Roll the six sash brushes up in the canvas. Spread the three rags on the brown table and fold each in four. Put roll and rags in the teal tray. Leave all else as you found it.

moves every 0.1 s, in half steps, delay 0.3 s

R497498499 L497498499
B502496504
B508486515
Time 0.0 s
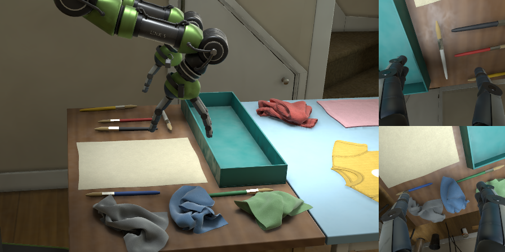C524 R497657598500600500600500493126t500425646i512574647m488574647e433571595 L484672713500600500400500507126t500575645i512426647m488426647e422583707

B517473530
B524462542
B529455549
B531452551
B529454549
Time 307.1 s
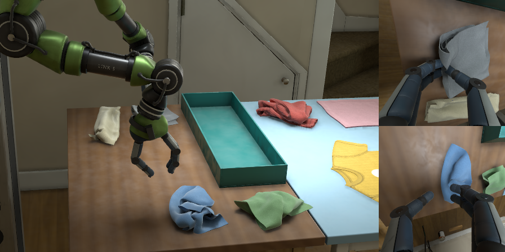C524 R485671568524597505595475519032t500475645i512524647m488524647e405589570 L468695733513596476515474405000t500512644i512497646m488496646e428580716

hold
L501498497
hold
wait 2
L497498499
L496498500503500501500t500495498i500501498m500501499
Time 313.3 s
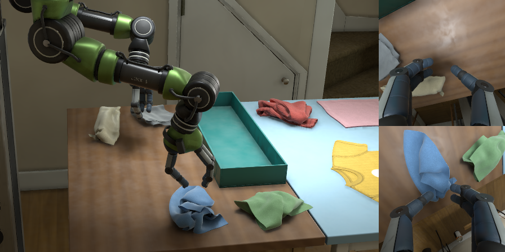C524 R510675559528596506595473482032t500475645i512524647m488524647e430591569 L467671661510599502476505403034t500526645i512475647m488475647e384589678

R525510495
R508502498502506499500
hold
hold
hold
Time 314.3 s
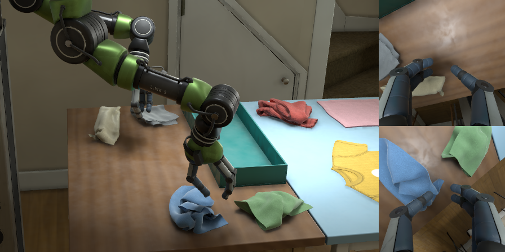C524 R520679556530595505589474463037t500472645i512527647m488527647e440590566 L467671661510599502476505403034t500526645i512475647m488475647e384589678

R500506500507536505500
R499506498507536505500
R499506498509536504500
R501506497509536504500
R502504499510536506500
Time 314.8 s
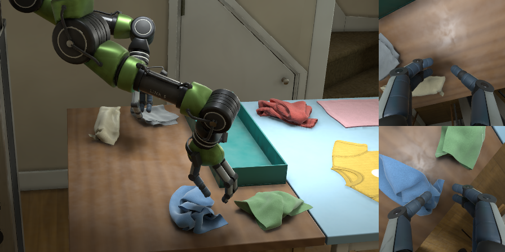C524 R520680556528596504579479443040t500471645i512528647m488528647e441590565 L467671661510599502476505403034t500526645i512475647m488475647e383589678

R502504499510536506500
R500504500509536504500
R500506500509536504500
R500506500509534504500
R501506497509534504500
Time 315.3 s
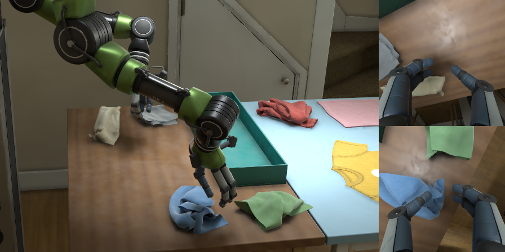C524 R520682556525597503558488420040t500471645i512528647m488528647e442590564 L467671661510599502476505403034t500526645i512475647m488475647e383589678

R499506498509536504500
R499506498509536504500
R500506500507534505500
R500504500507530505500
R500502500506522503500
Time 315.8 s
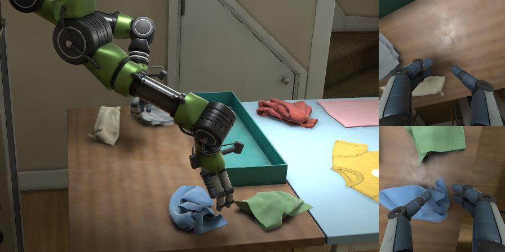C524 R521683555522597504534496406040t500471645i512528647m488528647e442590564 L467671661510599502476505403034t500526645i512475647m488475647e383589678

R499500498503514501500
hold
hold
hold
R499504503
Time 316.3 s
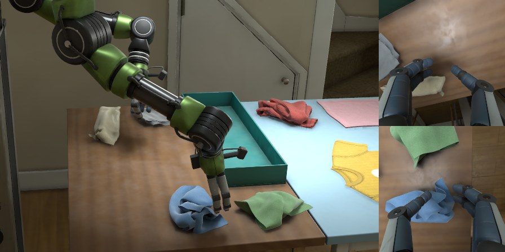C524 R521684555521598504519500402040t500471645i512528647m488528647e441590564 L467671661510599502476505403034t500526645i512475647m488475647e383589678

R501512502
R504520503501500502500
R505526502
R506530503
R505530502498500501500
R504532503
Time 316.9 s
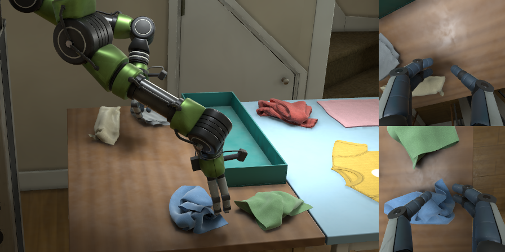C524 R522687555520598504519500402040t500471645i512528647m488528647e444589562 L467671661510599502476505403034t500526645i512475647m488475647e384589678

R501530502
R499526503
R500518500
R498510501
hold
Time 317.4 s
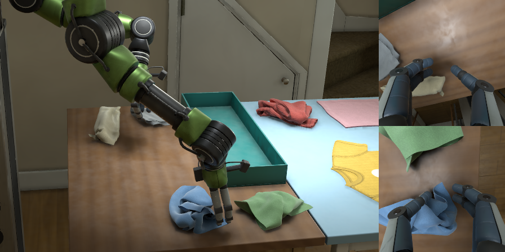C524 R523694556519598503519500402040t500471645i512528647m488528647e451587560 L467671661510599502476505403034t500526645i512475647m488475647e383589678

hold
hold
R499498503t500504500i500495500m500495500
R497498504
R498498505t500504500i500495500m500495500
R497498506t500504500i500495500m500495500
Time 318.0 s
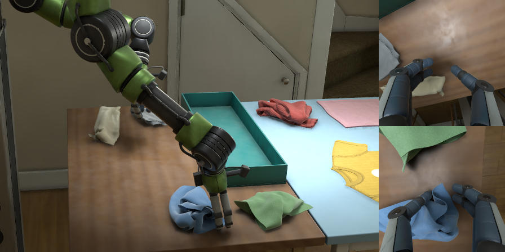C524 R523696556519598503519500402040t500471645i512528647m488528647e452587560 L467671661510599502476505403034t500526645i512475647m488475647e383589678

Rt500504500i500495500m500495500
R497500506t500504500i500495500m500495500
R497500506t500504500i500495500m500495500
R497500506t500504500i500495500m500495500
R498498505t500504500i500495500m500495500
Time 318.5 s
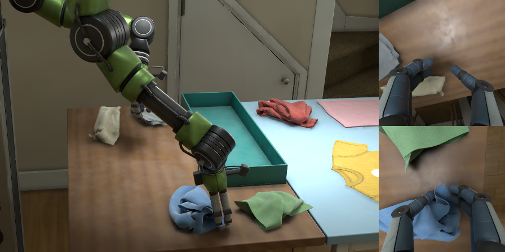C524 R523696557519598503519500402024t500478645i512519647m488519647e452587560 L467671661510599502476505403034t500526645i512475647m488475647e383589678

R498498505t500504500i500495500m500495500
R497498506t500504500i500495500m500495500
Rt500504500i500495500m500495500
R496498505t500504500i500495500m500495500
R497498506t500504500i500495500m500495500
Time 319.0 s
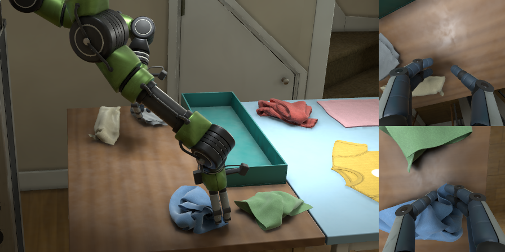C524 R523696558519598503519500402011t500485645i512512647m488512647e451587561 L467671661510599502476505403034t500526645i512475647m488475647e383589678

Rt500504500i500495500m500495500
Rt500504500i500495500m500495500
Rt500504501i500494500m500494500
Rt500504501
Rt500506499
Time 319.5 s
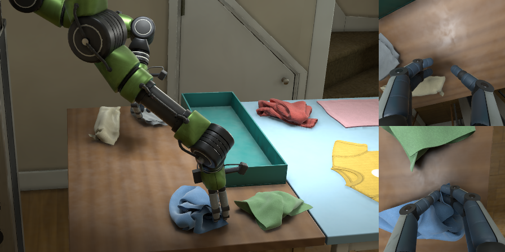C524 R522696559519598503519500402000t500490645i512505647m488505647e451588561 L467671661510599502476505403034t500526645i512475647m488475647e383589678

Rt500506499
Rt500508497i500493497m500493497
R498496501t500513494i500489495m500489495
R496486500t500516491i500486493m500486493
R494472501502500499500
R490454503503500496500
R488440507502500495500
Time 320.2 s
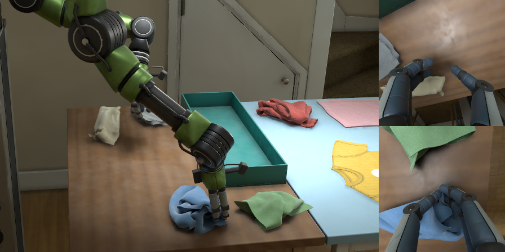C524 R522696559519598503519500402000t500492647i512503648m488503648e450588562 L467671661510599502476505403034t500526645i512475647m488475647e383589678

R483430510501498493500
R481428511501498493500
R478430515501498493500
R477432515501500493500
R476432518501500493500
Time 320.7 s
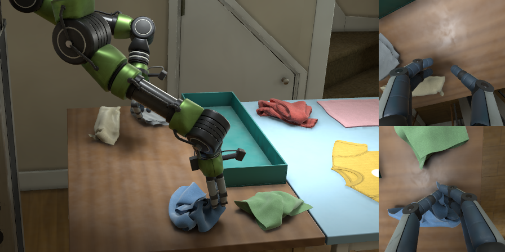C524 R520684561523597504519500402000t500493646i512503648m488503647e437591566 L467671661510599502476505403034t500526645i512475647m488475647e383589678

R474432519502500492500
R472434520502498492500t500515493
R472436523502498492500
R472436523501498493500
R471436526501498493500
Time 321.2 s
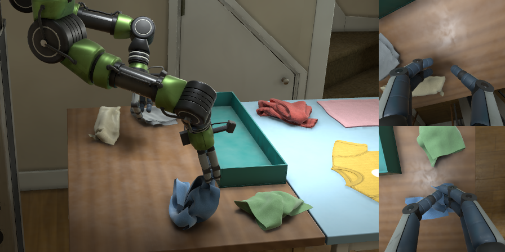C524 R516670564528596505520499402000t500493646i512503648m488503647e426591570 L467671661510599502476505403034t500526645i512475647m488475647e384589678

R471438526501498493500
R469440527502498495500
R468440529502498495500
R467440530501498493500
R466442533501498493500
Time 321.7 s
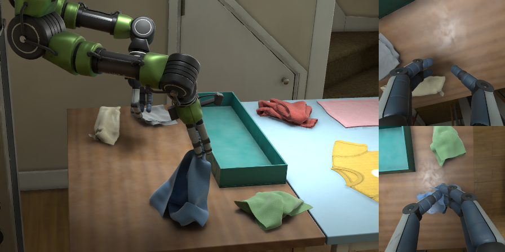C524 R509655570533594506521499402000t500493646i512503648m488503647e411590574 L467671661510599502476505403034t500526645i512475647m488475647e384589678

R466444533501498493500
R467444535502498495500
R467446535502498495500
R466448538502498495500
R465448540501498493500
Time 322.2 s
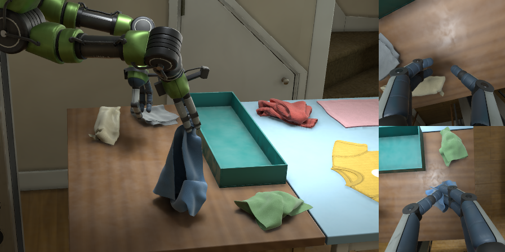C524 R503643576538592507522498403000t500493646i512503648m488503647e402588575 L467671661510599502476505403034t500526645i512475647m488475647e384589678

R466450542
R465452543502496495500
R466454545502496495500
R465456547
R464458550500498496500
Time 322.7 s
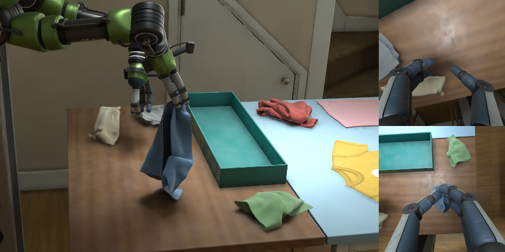C524 R495630586542591507524497403000t500493646i512503648m488503647e389584573 L467671661510599502476505403034t500526645i512475647m488475647e384589678

R466462549
R472470543501496497500
R477478533
R487486521
hold
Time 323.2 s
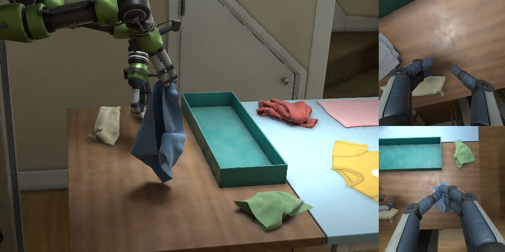C524 R487621596544589508525496403000t500493646i512503648m488503647e382580563 L467671661510599502476505403034t500526645i512475647m488475647e384589678

hold
hold
hold
hold
hold
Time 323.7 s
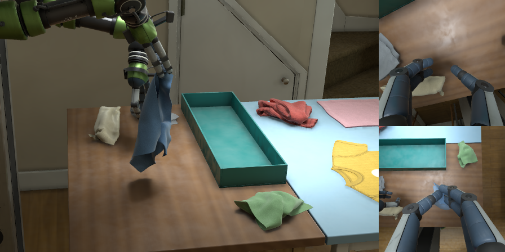C524 R485618600545589509527496404000t500493646i512503648m488503647e381580560 L467671661510599502476505403034t500526645i512475647m488475647e384589678

hold
hold
hold
hold
hold
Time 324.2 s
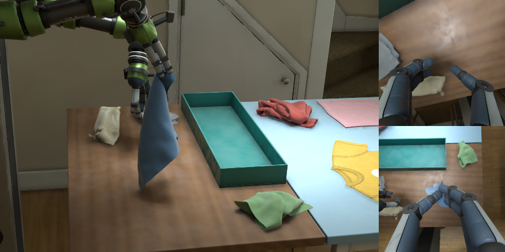C524 R485618600545589509527497404000t500493646i512503648m488503647e381580561 L467671661510599502476505403034t500526645i512475647m488475647e384589678

hold
hold
hold
hold
hold
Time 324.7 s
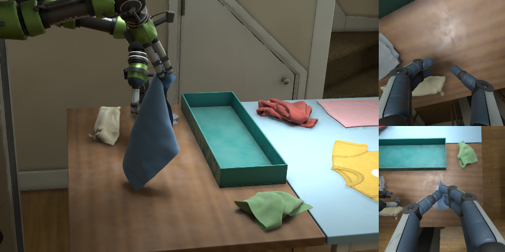C524 R485618600545589509527497404000t500493646i512503648m488503647e381580561 L467671661510599502476505403034t500526645i512475647m488475647e384589678

hold
hold
hold
hold
hold
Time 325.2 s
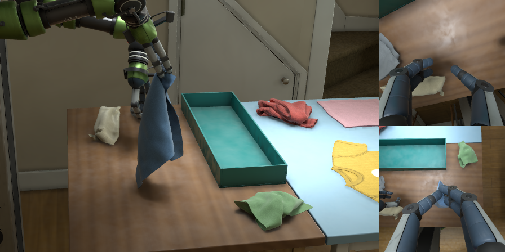C524 R485618600545589509527497404000t500493646i512503648m488503647e381580561 L467671661510599502476505403034t500526645i512475647m488475647e384589678

hold
hold
hold
hold
hold
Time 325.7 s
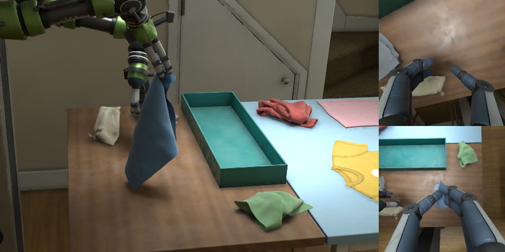C524 R485618600545589509527497404000t500493646i512503648m488503647e381580561 L467671661510599502476505403034t500526645i512475647m488475647e384589678

hold
hold
hold
hold
hold
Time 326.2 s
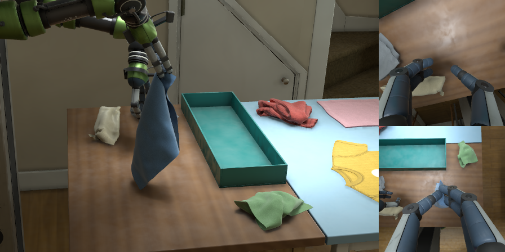C524 R485618600545589509527497404000t500493646i512503648m488503647e381580561 L467671661510599502476505403034t500526645i512475647m488475647e384589678

hold
hold
hold
hold
hold
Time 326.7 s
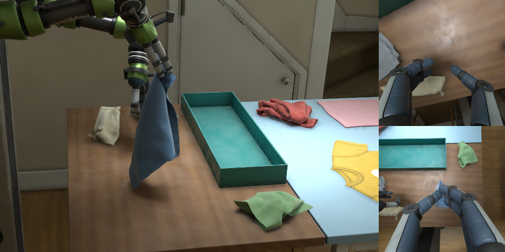C524 R485618600545589509527497404000t500493646i512503648m488503647e381580561 L467671661510599502476505403034t500526645i512475647m488475647e384589678

hold
hold
hold
hold
hold
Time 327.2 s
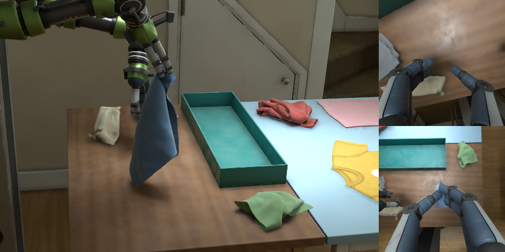C524 R485618600545589509527497404000t500493646i512503648m488503647e381580561 L467671661510599502476505403034t500526645i512475647m488475647e384589678

hold
hold
hold
hold
hold
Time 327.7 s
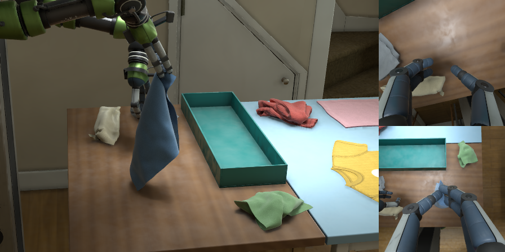C524 R485618600545589509527497404000t500493646i512503648m488503647e381580561 L467671661510599502476505403034t500526645i512475647m488475647e384589678

hold
hold
hold
hold
hold
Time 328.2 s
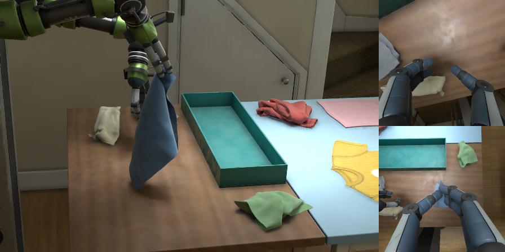C524 R485618600545589509527497404000t500493646i512503648m488503647e381580561 L467671661510599502476505403034t500526645i512475647m488475647e384589678

hold
hold
hold
hold
hold
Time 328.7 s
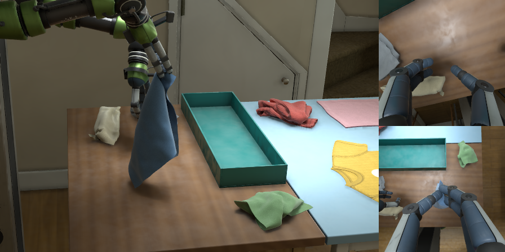C524 R485618600545589509527497404000t500493646i512503648m488503647e381580561 L467671661510599502476505403034t500526645i512475647m488475647e384589678

hold
hold
hold
hold
hold
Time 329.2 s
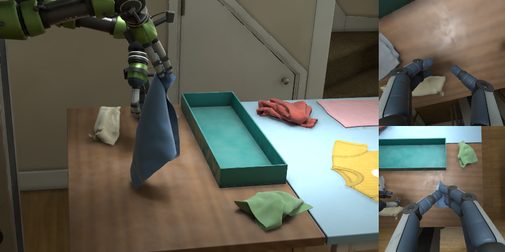C524 R485618600545589509527497404000t500493646i512503648m488503647e381580561 L467671661510599502476505403034t500526645i512475647m488475647e384589678

hold
hold
hold
hold
hold
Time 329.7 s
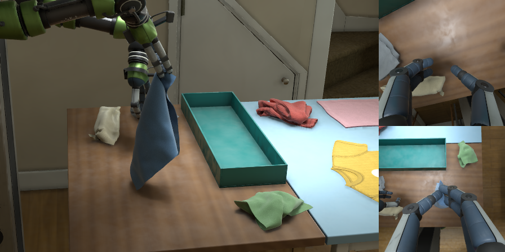C524 R485618600545589509527497404000t500493646i512503648m488503647e381580561 L467671661510599502476505403034t500526645i512475647m488475647e384589678

hold
hold
L502500495496504497500t500501500i500498500m500498500
R498500501500496500500 L504498491493508495500t500503500i500497500m500497500
R499500503500494500500 L509498483488516491500
R500498504500492500500 L512498480486522487500
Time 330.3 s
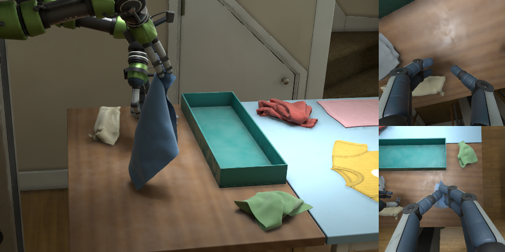C524 R485618600545589509527497404000t500493646i512503648m488503647e381580561 L467671661510599502476505403034t500526645i512475647m488475647e384589678

R498498505500492500500 L515498478484524484500
R498498505500492500500 L516498475484526484500
R497498504500492500500 L516496475482526485500
R497498504500492500500 L514496476482526485500
R498498505500490500500 L514496476482524485500
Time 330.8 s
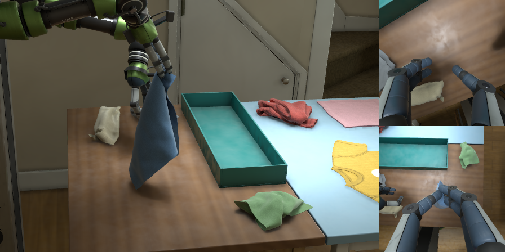C524 R485618601544589511531497405000t500493646i512503648m488503647e382580561 L470670657518598491462498407039t500529646i512472647m488472647e385589678

R498498505500490500500 L514498476482526485500
R498498505500492500500 L516498475482526485500
R497500504500492500500 L516498475482526485500
R498500505500492500500 L516496475482524485500
R497500504500490500500 L517496477484526484500
